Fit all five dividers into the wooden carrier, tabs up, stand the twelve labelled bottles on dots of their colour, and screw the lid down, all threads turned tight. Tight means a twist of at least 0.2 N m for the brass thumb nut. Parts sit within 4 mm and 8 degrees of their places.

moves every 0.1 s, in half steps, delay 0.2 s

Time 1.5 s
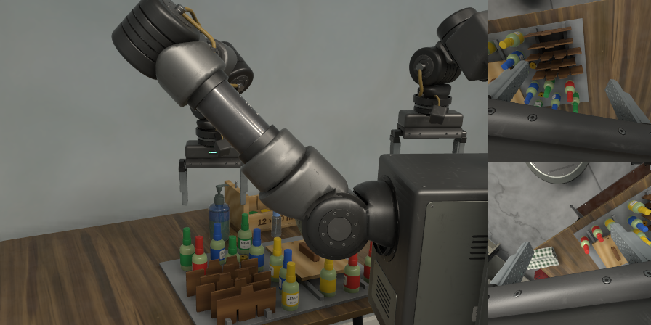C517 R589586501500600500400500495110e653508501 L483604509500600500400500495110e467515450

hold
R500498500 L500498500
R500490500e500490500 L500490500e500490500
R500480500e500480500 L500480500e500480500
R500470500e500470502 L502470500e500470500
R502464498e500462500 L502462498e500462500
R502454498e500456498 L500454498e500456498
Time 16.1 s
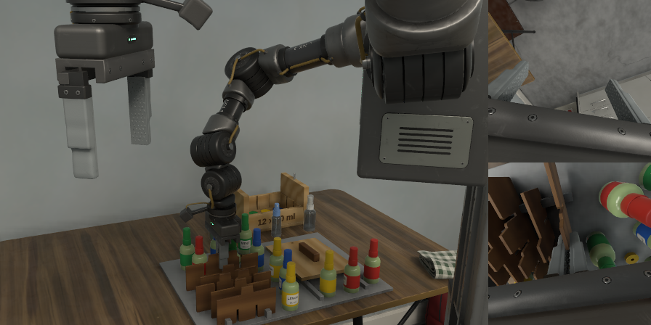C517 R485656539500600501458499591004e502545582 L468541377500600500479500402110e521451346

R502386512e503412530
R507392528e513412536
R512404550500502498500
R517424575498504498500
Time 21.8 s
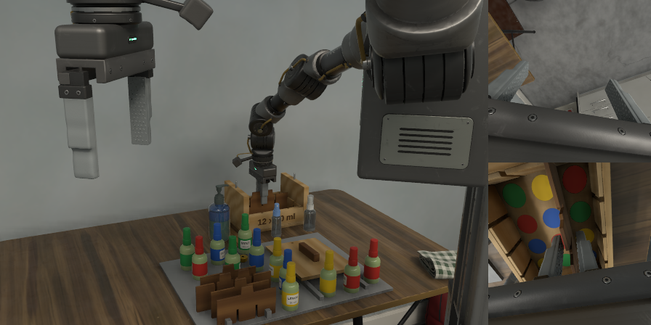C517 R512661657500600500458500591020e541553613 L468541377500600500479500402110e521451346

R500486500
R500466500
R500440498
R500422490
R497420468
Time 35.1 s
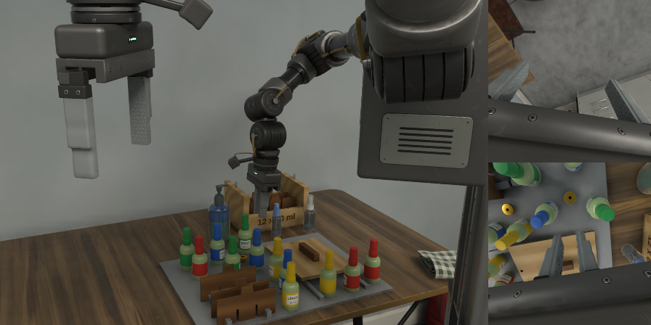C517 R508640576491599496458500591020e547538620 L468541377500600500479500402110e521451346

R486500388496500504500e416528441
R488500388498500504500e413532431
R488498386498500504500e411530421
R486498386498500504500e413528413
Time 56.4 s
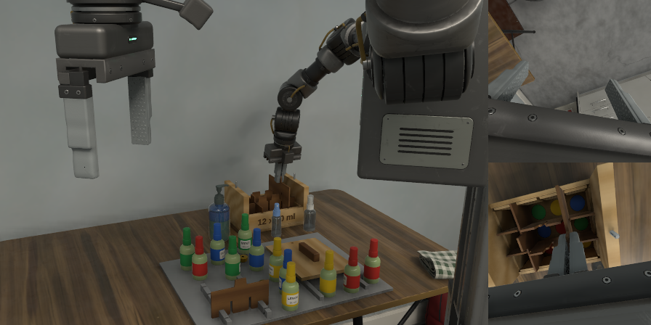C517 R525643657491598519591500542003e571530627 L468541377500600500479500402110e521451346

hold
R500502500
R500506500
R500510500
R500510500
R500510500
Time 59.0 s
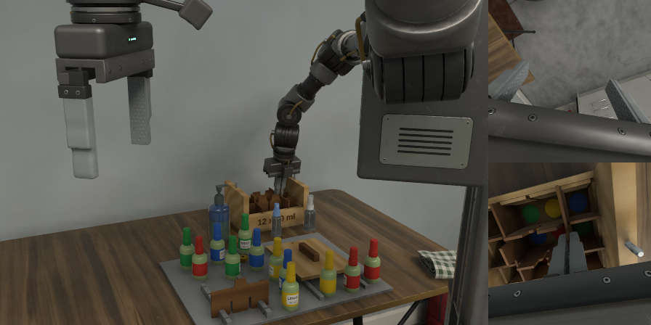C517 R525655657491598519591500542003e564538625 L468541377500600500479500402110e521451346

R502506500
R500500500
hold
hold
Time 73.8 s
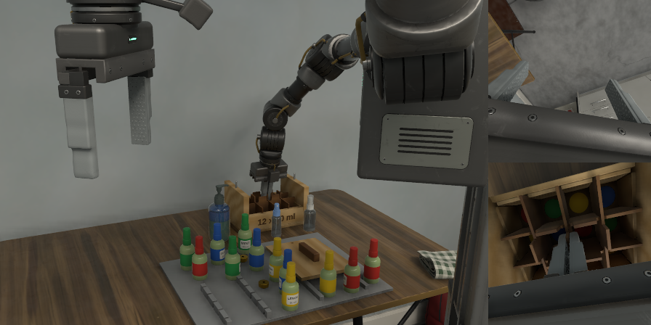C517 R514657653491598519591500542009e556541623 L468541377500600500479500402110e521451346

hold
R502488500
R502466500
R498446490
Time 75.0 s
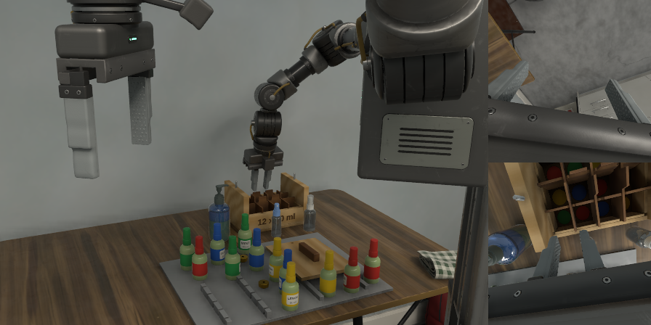C517 R508640629491598519591500542029e561531626 L469541377500600500479500402110e521451346

R474496389e437510480
R474496391
R472496391
R472496389
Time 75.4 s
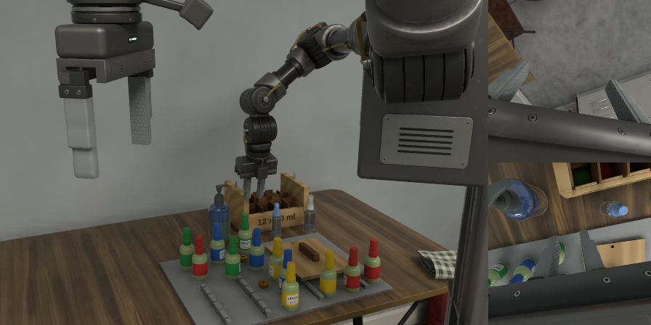C517 R503639606491598519591500542029e549532622 L469541377500600500479500402110e521451346

R474496389
R474496389e410516443
R472494391e410512437
R472496391e411514429
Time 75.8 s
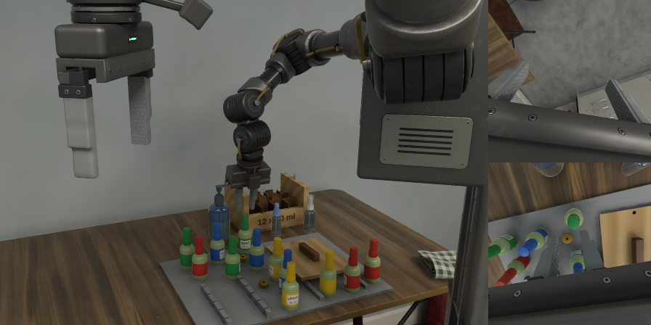C517 R497639583491598519591500542029e533536614 L468541377500600500479500402110e521451346

R474502393e415516421
R479510411
R486518437
R493516466
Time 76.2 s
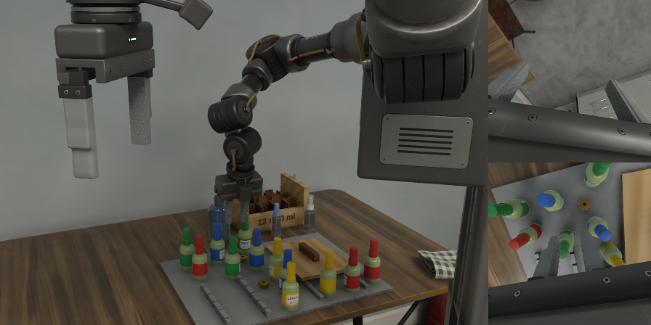C517 R492638560491598519591500542029e515539600 L468541377500600500479500402110e521451346

R498508488
hold
hold
hold
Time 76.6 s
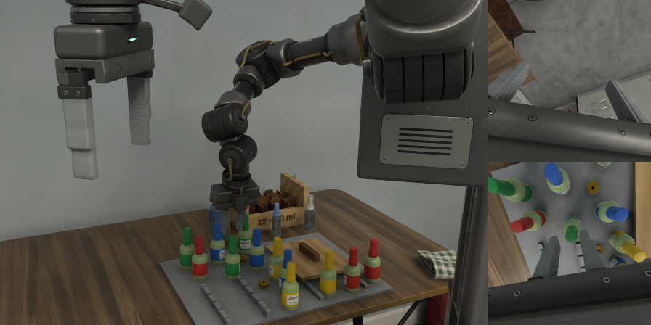C517 R490641554491598519591500542029e508542592 L468541377500600500479500402110e521451346

R500522500
R502544500
R504550500
R502540500
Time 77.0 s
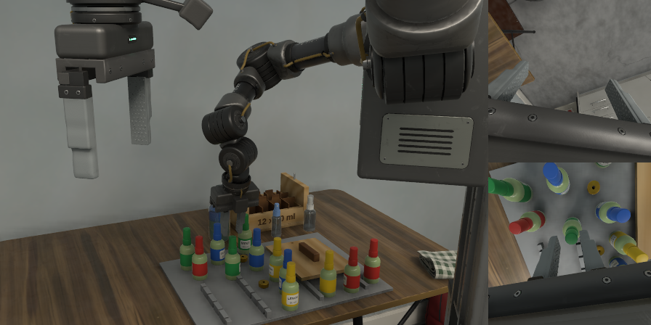C517 R490644554492598519591500542029e509543592 L468541377500600500479500402110e521451346

R500522502
R500508500
hold
hold
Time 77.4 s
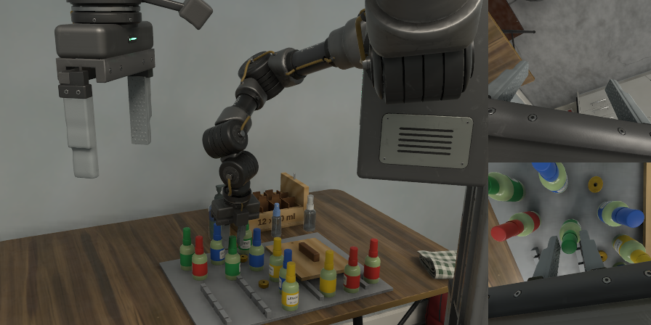C517 R491651554492598519591500542029e510549591 L468541377500600500479500402110e521451346

hold
R500500502500502500485
hold
hold
hold
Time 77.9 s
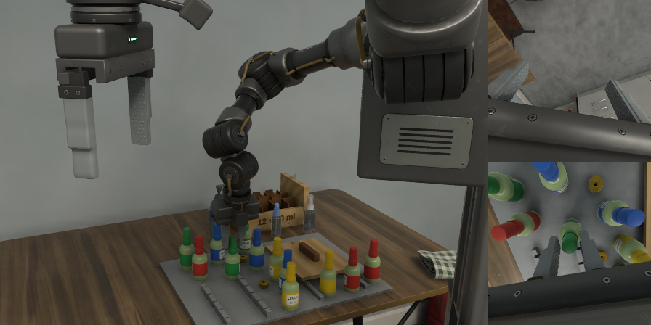C517 R491651554492598519591500542029e510549591 L468541377500600500479500402110e521451346

hold
hold
R500490500500500500494
R500472500
R500448500
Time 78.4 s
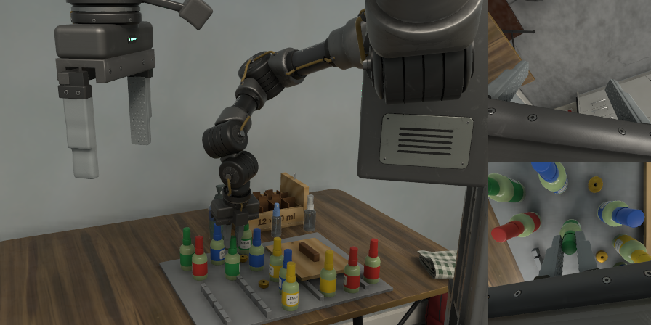C517 R491651554492598519591500541019e510549591 L468541377500600500479500402110e521451346

R500424500e482434509
R502408508e485416515
R503400524e503420530
R508410550e532434553
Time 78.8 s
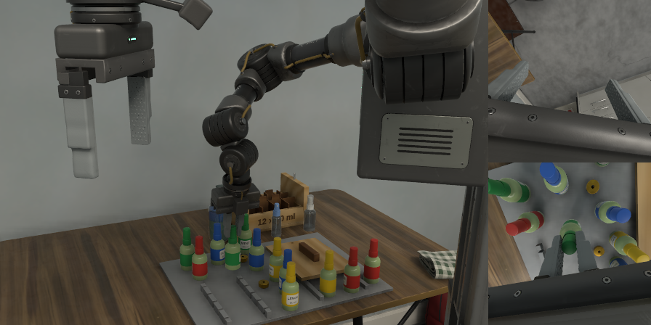C517 R491641555491598519591500541019e509542592 L468541377500600500479500402110e521451346

R511428576500500500500e555442566
R514452596e573452573
R516472605
R516484607
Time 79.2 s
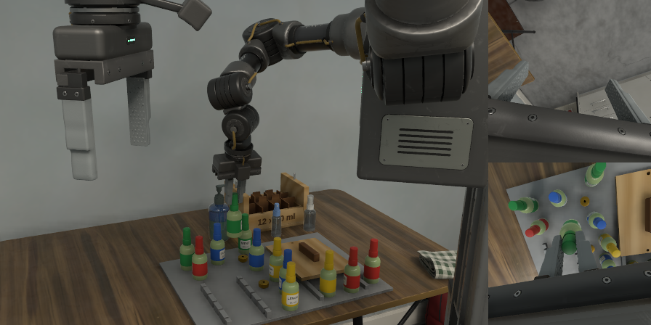C517 R492623563491598519591500541019e514527602 L468541377500600500479500402110e521452346

R514490610
R514494610
R516494609
R516494611
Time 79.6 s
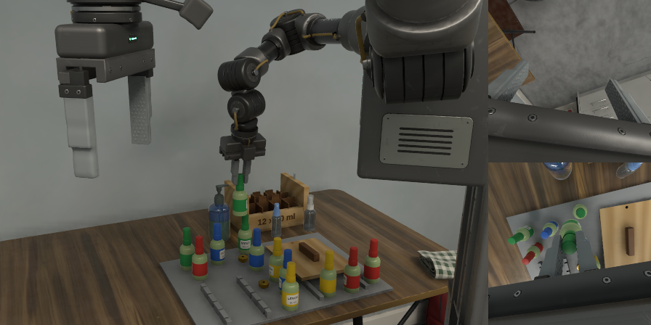C517 R495618586491598518591500541019e532523616 L468541377500600500479500402110e521451346

R514494610
R514494610e567488523
R514492610
R516492609
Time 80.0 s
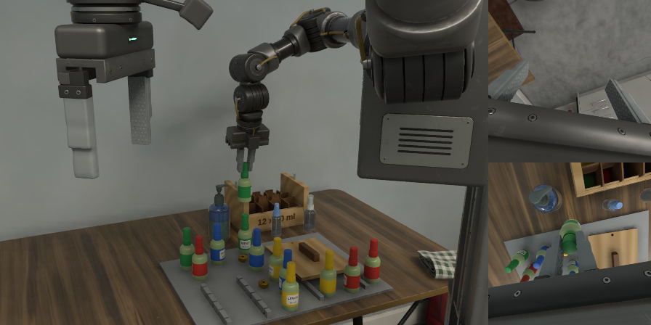C517 R498617609491598518591500541019e550522624 L469541377500600500479500402110e521451346

R516494609
R516494609
R514496610
R514498606
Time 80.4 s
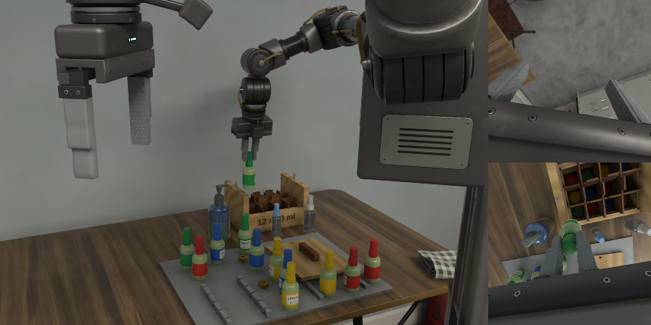C517 R501616631491598518591500541019e561521627 L468541377500600500479500402110e521452346

R514504600
R511510580e490504498
R506520550e484504497
R501518522
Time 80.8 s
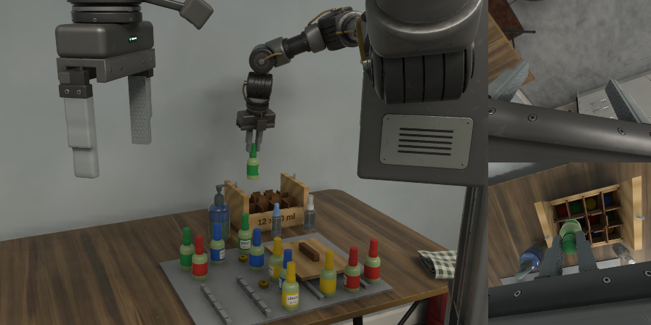C517 R504616654491598518591500541019e563521627 L469541377500600500479500402110e521452346

R502510506
hold
hold
hold
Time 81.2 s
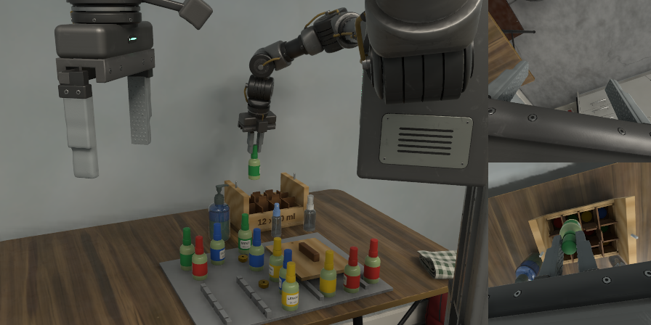C517 R505619661491598519591500541019e561522627 L468541377500600500479500402110e521451346

R498520500
R496540502
R496550500500500498500
R498544500
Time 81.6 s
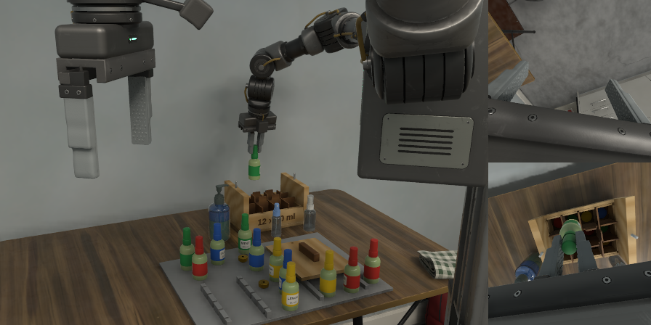C517 R505621661491598519591500541019e560523626 L469541377500600500479500402110e521451346

R500536500
R502532500
R502532498
R500536498
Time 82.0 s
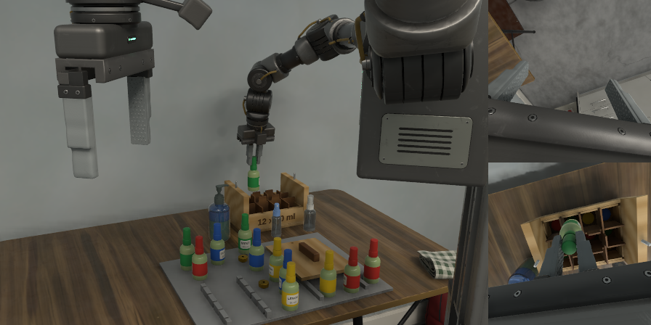C517 R504630661492598519591499541019e556528625 L468541377500600500479500402110e521451346

R498548500
R500560500
R500560500
R502550500
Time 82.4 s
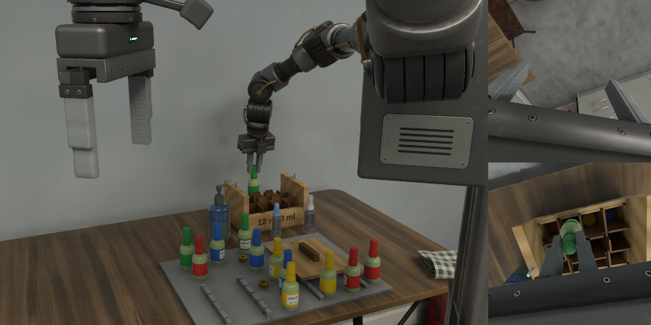C517 R504638661492598519591500541019e553532624 L469541377500600500479500402110e521451346

R502536500
R500522498
hold
R500502498
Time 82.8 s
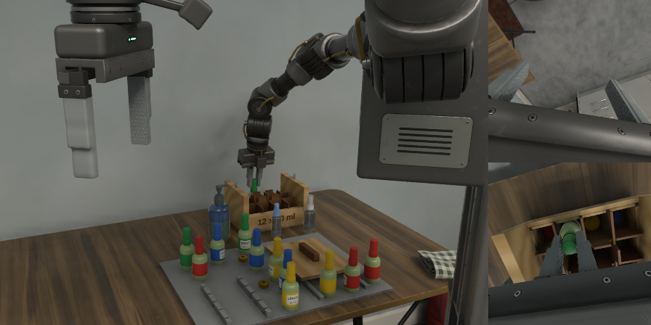C517 R504649661492598519591500541019e549540621 L468541377500600500479500402110e521451346

hold
hold
R500502500498500500510
hold
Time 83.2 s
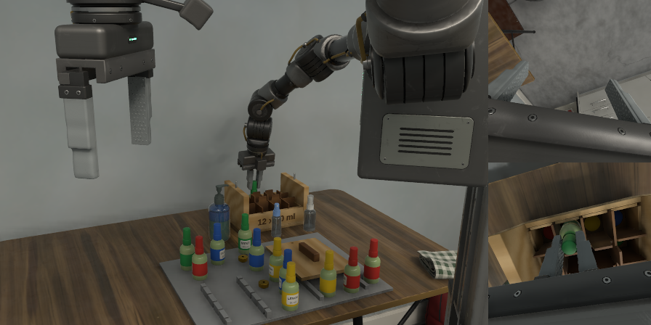C517 R505650661492598519591499541019e549541620 L469541377500600500479500402110e521451346

hold
hold
R500488500
R500470500
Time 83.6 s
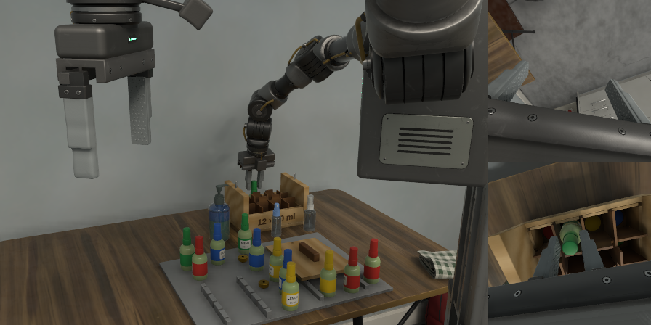C517 R505651661492598518591500541029e548541620 L468541377500600500479500402110e521451346

R500444496
R498420488500504500500
R491418466498508500500e527440517
R484430439496516498500
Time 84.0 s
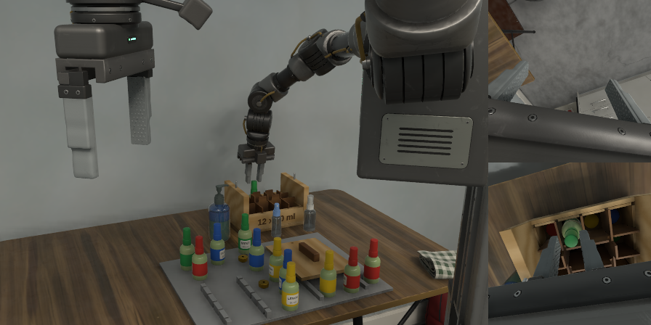C517 R504642660492598519591500541029e551537622 L468541377500600500479500402110e521451346

R477452413494522496500
R470472399492526496500
R468488395492528498500
R470498393492528498500
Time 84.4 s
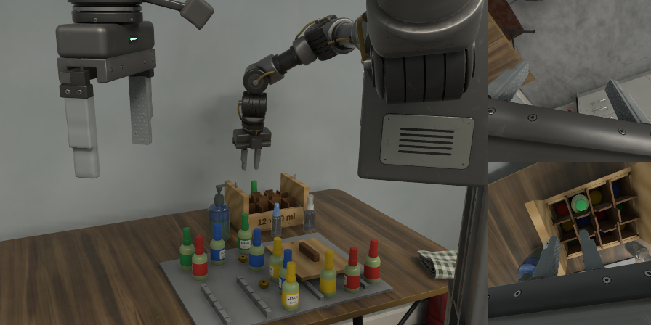C517 R501629646495598517596500529029e555527625 L469541377500600500479500402110e521451346

R470502391492528498500
R470500391492528498500e449504482
R470498391492528498500
R470500391492528498500
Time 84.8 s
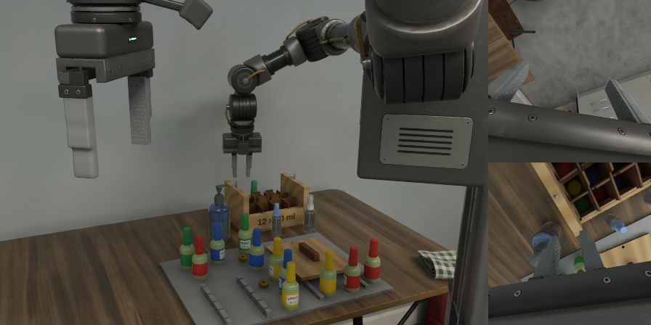C517 R494629624498599512600500510029e548528623 L469541377500600500479500402110e521451346

R468502391492528500500
R468500393492528500500
R468502391492528500500
R470510393492528502500e447518466
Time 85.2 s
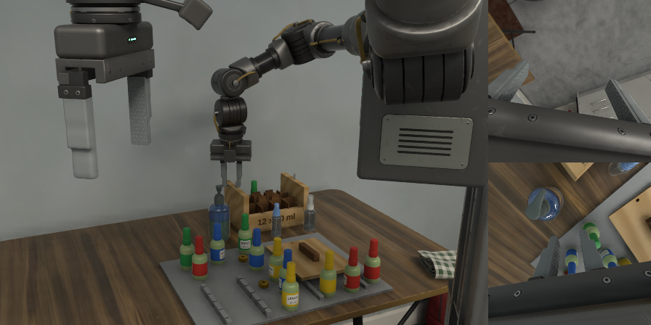C517 R488629602500600507599500490029e538530618 L468541377500600500479500402110e521452346

R470524399492526502500e446522462
R475542413494522502500
R479554433494516500500
R489552462496510500500
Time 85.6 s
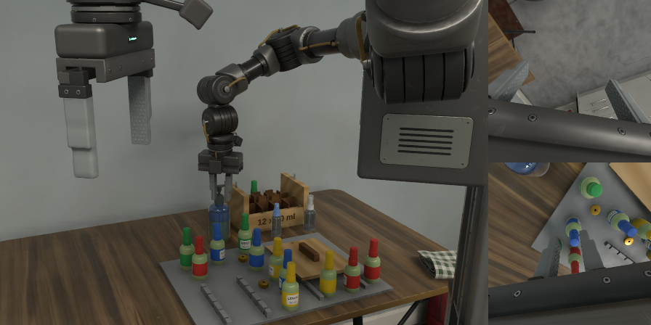C517 R482632581500600502596500471029e527534611 L468541377500600500479500402110e521451346

R495538486
hold
hold
hold
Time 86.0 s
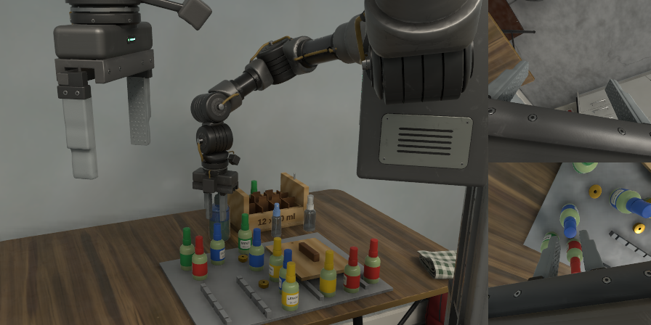C517 R480641573500600500594500465029e521541605 L468541377500600500479500402110e521451346

hold
R502522502
R504542502
R504548502
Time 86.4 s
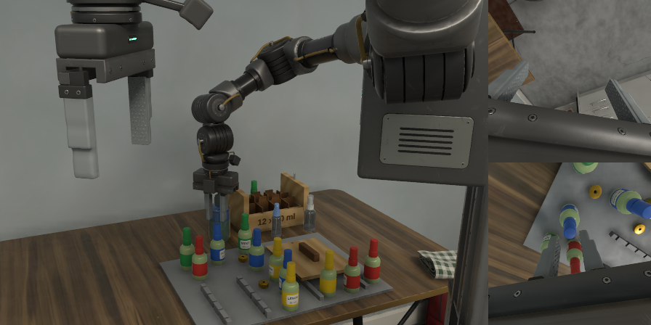C517 R480641573500600500594500465029e522541605 L468541377500600500479500402110e521451346

R502538500
R500522500
hold
hold
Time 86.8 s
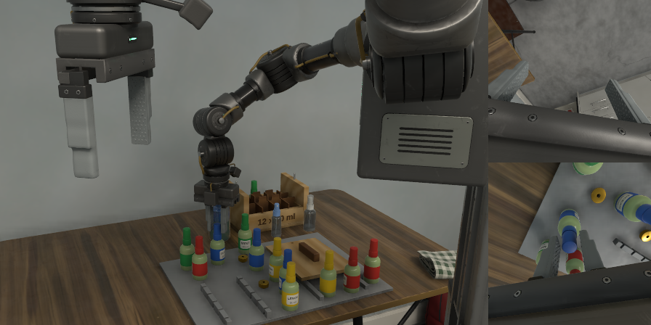C517 R480650574500600499594500465029e521546603 L468541377500600500479500402110e521451346

hold
hold
R500500502500500500486
hold
hold
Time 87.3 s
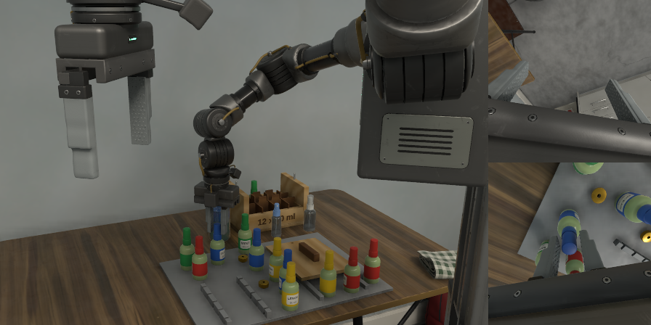C517 R480651574500600500594500465029e521547603 L468541377500600500479500402110e521451346

hold
R500488498
R500470500500500500494
R500442500
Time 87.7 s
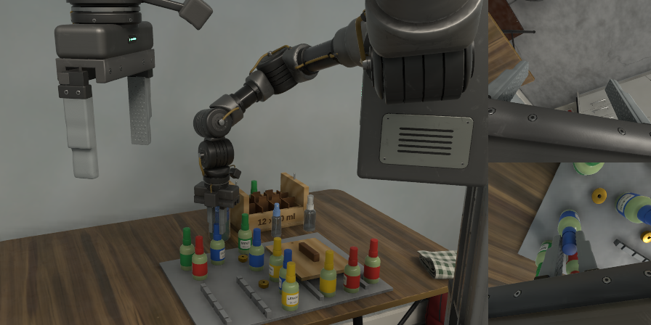C517 R480651574500600500594500465019e521547603 L468541377500600500479500402110e521451346

R502414502500502500500
R508398512500504500500e513434530
R517396533500508500500
R528410559500514500500
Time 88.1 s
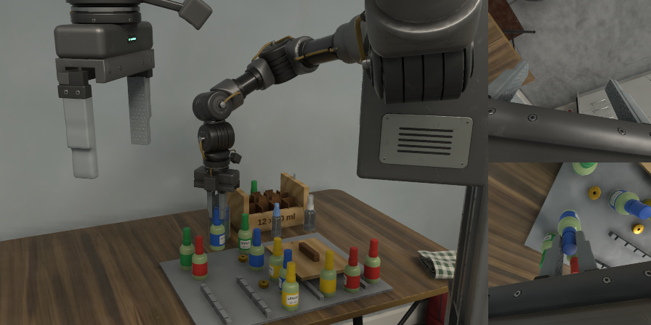C517 R480637574500600500593500464019e523541606 L468541377500600500479500402110e521451346

R539432583500518500500
R548460598500522498500
R552478604500524500500
R552488606500526500500
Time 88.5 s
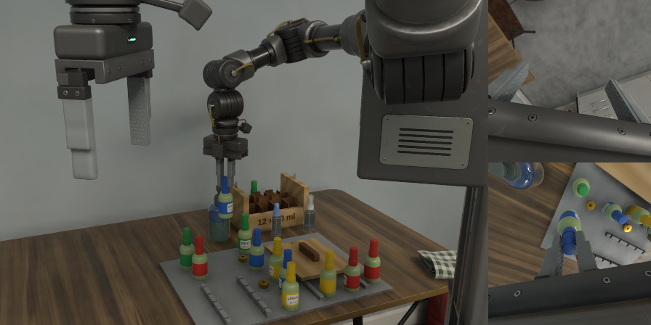C517 R487620587499600500589501455019e532529615 L468541377500600500479500402110e521451346

R552492608500526500500
R552494608500526500500
R552494608502526500500e567486519
R550494608502526500500e561482514
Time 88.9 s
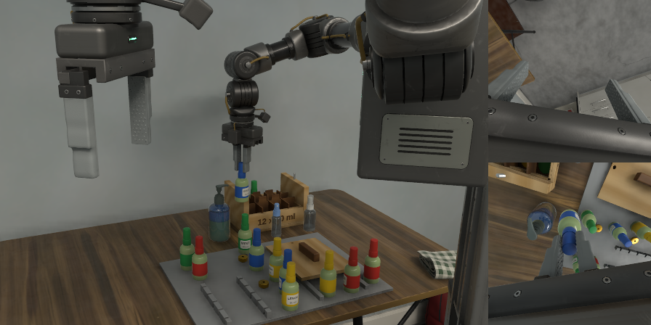C517 R497618609499600499580500439019e550526623 L468541377500600500479500402110e521451346

R550492608500526500500
R552494608500524500500
R552494608502524500500
R552492606502526500500
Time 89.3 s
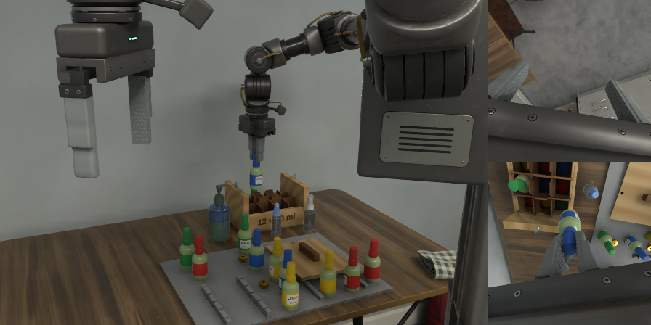C517 R508617632499600499567500426019e562524627 L469541377500600500479500402110e521451346

R552492606500526500500
R550498604500524500500
R548502600502524500500
R539510583502520500500
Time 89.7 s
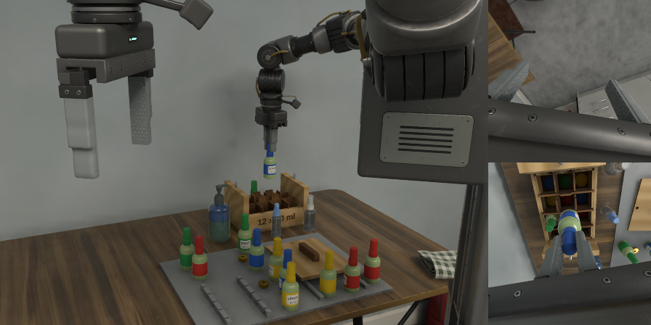C517 R519615654499600499552500415019e569523628 L469541377500600500479500402110e521451346

R524520553502512500500
R511520528502506498500
R502510508
hold
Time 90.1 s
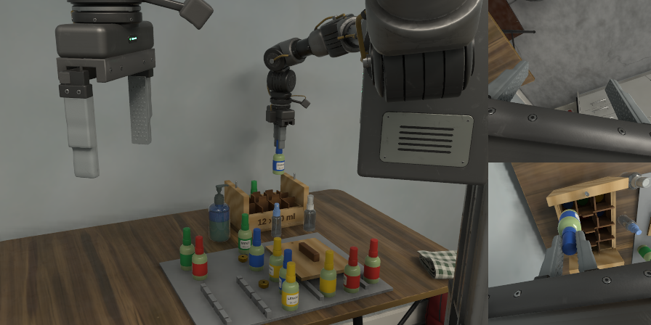C517 R526618669499600500542500409019e565526627 L469541377500600500479500402110e521451346

hold
hold
R500520500
R498542500
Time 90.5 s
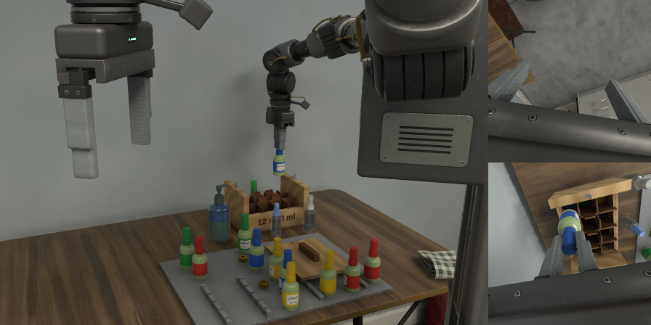C517 R526619669500600500541500409019e563527627 L468541377500600500479500402110e521451346

R498550500
R500544500
R500536500
R502530500
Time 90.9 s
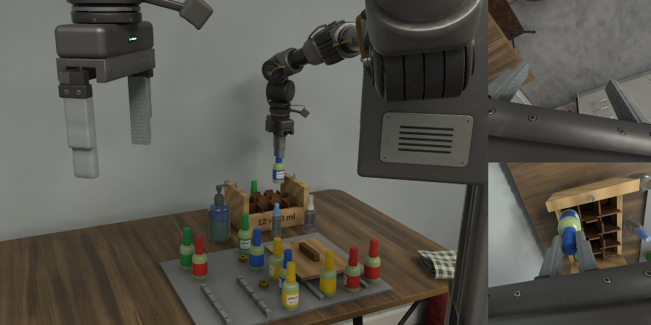C517 R526627669500600500541500409019e561531626 L468541377500600500479500402110e521451346

R500532500
R500538500e484522493
R498550500e476532489
R500558500e471544483
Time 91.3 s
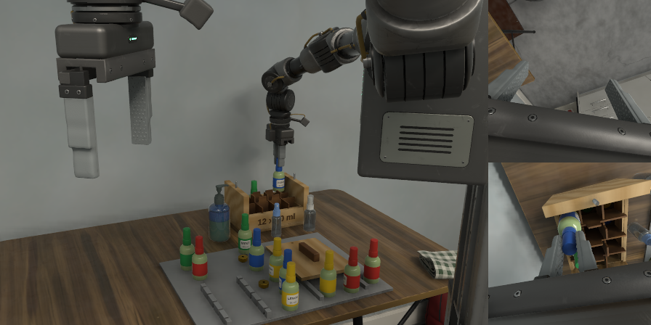C517 R526634670500600500541500409019e558535624 L469541377500600500479500402110e521451346

R500558500e467552477
R500552500e467550477
R500536500
R500522500
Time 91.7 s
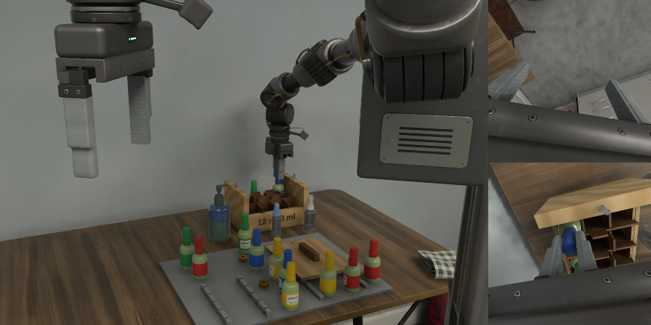C517 R525646670500600500541500409019e552544621 L468541377500600500479500402110e521451346

hold
hold
hold
R500500500500500500510
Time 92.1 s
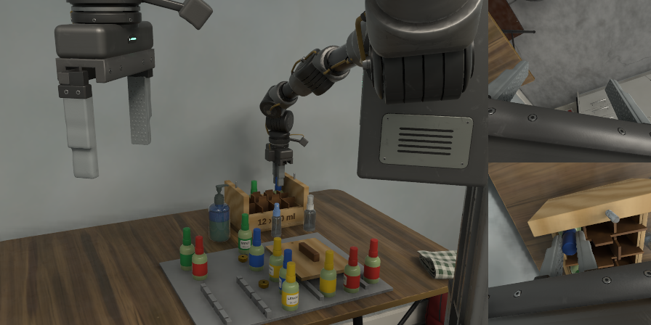C517 R526650670500600500541500409019e548550618 L468541377500600500479500402110e521451346

hold
hold
hold
R500496500
R502480500
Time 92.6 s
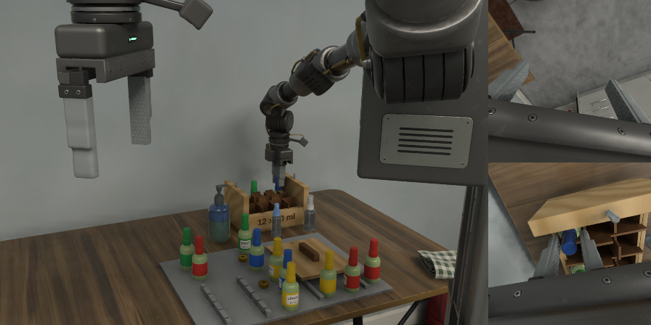C517 R525650670500600500541500409029e548550617 L468541377500600500479500402110e521451346

R500458498
R496432490
R489420474
R478426449
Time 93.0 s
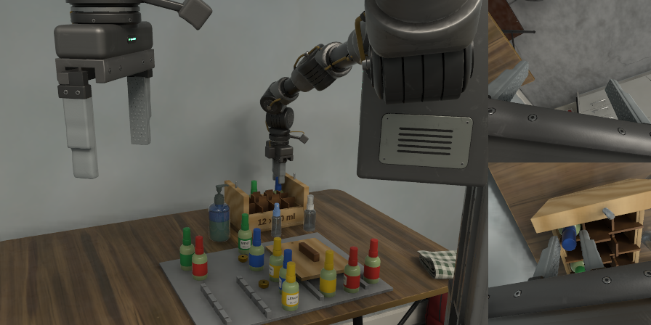C517 R526646670500600500541500409029e551545620 L468541377500600500479500402110e521451346

R463444421498500500500
R454468406
R450486398
R450498396
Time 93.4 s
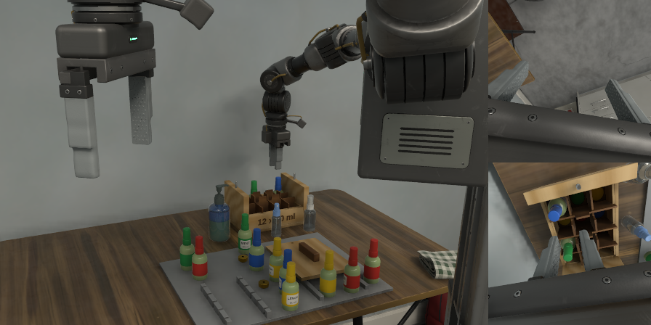C517 R521632660499600500541501409029e563532626 L469541377500600500479500402110e521451346

R450500398e482498497
R450500396e470498495
R450500398
R452500398
